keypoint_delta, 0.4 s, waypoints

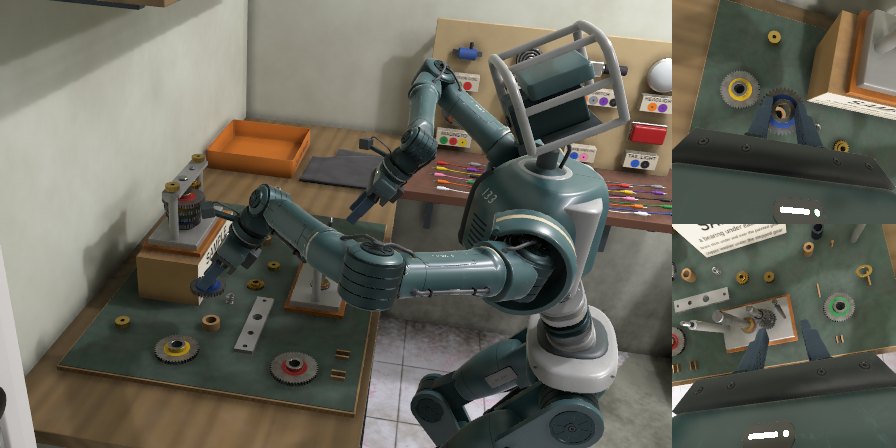R 91 654 1313, -56 82 8, 14 0 99, 46. L -192 700 1083, -56 83 7, 14 1 99, 31. Base. Camera 825, 4 46 89, 100 -8 0

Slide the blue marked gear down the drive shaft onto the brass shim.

R474572619500501502500500502 L622444577496500470505501532 B500500500
